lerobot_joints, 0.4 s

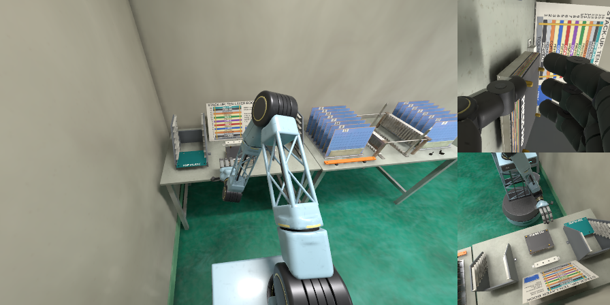R joints 3 57 21 130 11 -83 -16, 753 131 90, 97 1 -24, 24 0 97, 15, tips 0 -20 175, 30 19 178, 0 19 178, -30 18 178. Torso joints 499. Base. Head -6 43. Camera 23 194 876, 73 -8 -68, -11 -99 0
{"j1.pos": 3.0, "j2.pos": 56.7, "j3.pos": 20.5, "j4.pos": 129.7, "j5.pos": 11.4, "j6.pos": -83.4, "j7.pos": -16.0, "grip.pos": 10, "thumb_x.pos": 0.0, "thumb_y.pos": -20.2, "thumb_z.pos": 175.3, "index_x.pos": 30.3, "index_y.pos": 18.7, "index_z.pos": 178.0, "middle_x.pos": 0.0, "middle_y.pos": 18.5, "middle_z.pos": 177.6, "ring_x.pos": -30.3, "ring_y.pos": 18.2, "ring_z.pos": 177.9, "t1.pos": 499.2, "forward.pos": 0.0, "left.pos": 0.0, "turn_left.pos": 0.0, "pan.pos": -6.3, "tilt.pos": 43.0}

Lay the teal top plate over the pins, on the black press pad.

{"j1.pos": -4.4, "j2.pos": 59.4, "j3.pos": 26.5, "j4.pos": 125.2, "j5.pos": 22.1, "j6.pos": -84.1, "j7.pos": -20.5, "grip.pos": 10, "thumb_x.pos": 0.0, "thumb_y.pos": -20.8, "thumb_z.pos": 175.6, "index_x.pos": 30.3, "index_y.pos": 18.9, "index_z.pos": 177.9, "middle_x.pos": 0.0, "middle_y.pos": 18.7, "middle_z.pos": 177.5, "ring_x.pos": -30.3, "ring_y.pos": 19.0, "ring_z.pos": 177.8, "t1.pos": 499.6, "forward.pos": 0.0, "left.pos": 0.0, "turn_left.pos": 0.0, "pan.pos": -6.3, "tilt.pos": 43.1}
